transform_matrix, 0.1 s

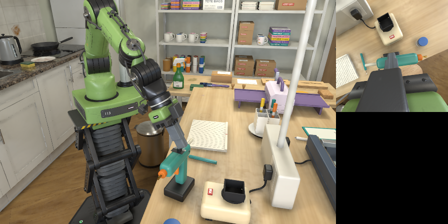R 574 53 1057, 44 24 -87, 49 -87 0, 0. Camera 1068 -297 1449, -77 47 -43, 53 85 -1
matrix: 0.757 0.487 0.435 0.574 0.423 -0.873 0.241 0.053 0.497 0.002 -0.868 1.057; gripper: 0.000

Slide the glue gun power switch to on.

matrix: 0.757 0.487 0.435 0.572 0.424 -0.873 0.240 0.052 0.497 0.003 -0.868 1.069
